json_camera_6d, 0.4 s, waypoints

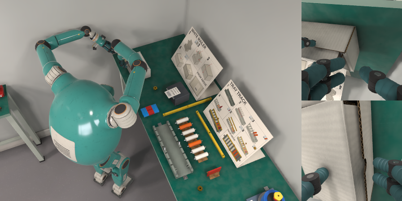R -144 -264 2061, 30 36 88, -88 46 11, 59, tips 0 -40 145, 12 36 146, -12 36 146. L -260 -363 2087, 74 42 53, -20 -61 76, 18, tips 0 19 145, 12 -17 146, -12 -17 147. Base. Camera 1614, -2 -59 -81
{"right": {"position": [-0.144, -0.264, 2.061], "rotation": [0.367, 0.810, -0.458, -0.882, 0.460, 0.107], "gripper": 0.059, "thumb": [0.000, -0.040, 0.145], "index": [0.012, 0.036, 0.146], "middle": [-0.012, 0.036, 0.146]}, "left": {"position": [-0.260, -0.363, 2.087], "rotation": [-0.647, 0.667, 0.368, -0.198, -0.614, 0.764], "gripper": 0.018, "thumb": [0.000, 0.019, 0.145], "index": [0.012, -0.017, 0.146], "middle": [-0.012, -0.017, 0.147]}, "base": [0.000, 0.000, 0.000]}

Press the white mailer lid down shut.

{"right": {"position": [-0.156, -0.247, 2.075], "rotation": [0.366, 0.810, -0.458, -0.882, 0.459, 0.107], "gripper": 0.066, "thumb": [0.000, -0.042, 0.145], "index": [0.012, 0.040, 0.146], "middle": [-0.012, 0.041, 0.146]}, "left": {"position": [-0.260, -0.363, 2.087], "rotation": [-0.647, 0.668, 0.369, -0.198, -0.614, 0.764], "gripper": 0.018, "thumb": [0.000, 0.018, 0.145], "index": [0.012, -0.017, 0.146], "middle": [-0.012, -0.016, 0.147]}, "base": [0.000, 0.000, 0.000]}
